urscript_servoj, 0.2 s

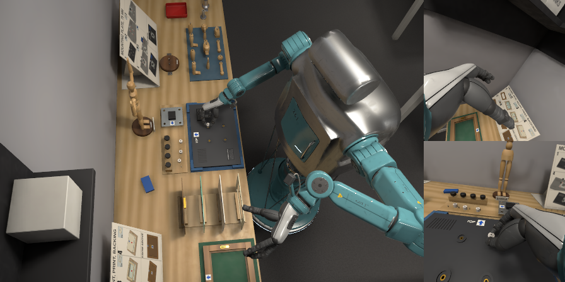R joints -25 25 3 108 23 -30 51, 360 -313 46, 31 48 -82, 84 -54 0, 3, tips 15 34 124, 16 59 125, 7 45 63. L joints -16 120 45 125 65 -72 156, 510 310 609, 79 -37 -49, -37 -92 11, 96, tips 15 12 123, 21 -106 124, 4 -106 125. Torso joints 392. Base. Camera 705 472 1591, -19 -40 -90, -92 38 3
servoj([-0.4355, 0.4443, 0.0517, 1.8795, 0.4004, -0.5158, 0.8823]) # right
rq_move(248) # right
set_thumb([0.015, 0.034, 0.124]) # right
set_index([0.016, 0.059, 0.125]) # right
set_middle([0.007, 0.045, 0.063]) # right
servoj([-0.2774, 2.0952, 0.7919, 2.1791, 1.1289, -1.2506, 2.7187]) # left
rq_move(0) # left
set_thumb([0.015, 0.012, 0.123]) # left
set_index([0.021, -0.106, 0.124]) # left
set_middle([0.004, -0.106, 0.125]) # left
set_torso([0.392])
set_base([0.000, 0.000, 0.0000])

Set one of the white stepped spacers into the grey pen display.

servoj([-0.4324, 0.4424, 0.0445, 1.8575, 0.4022, -0.4964, 0.8762]) # right
rq_move(255) # right
set_thumb([0.016, 0.043, 0.121]) # right
set_index([0.017, 0.051, 0.122]) # right
set_middle([0.007, 0.044, 0.063]) # right
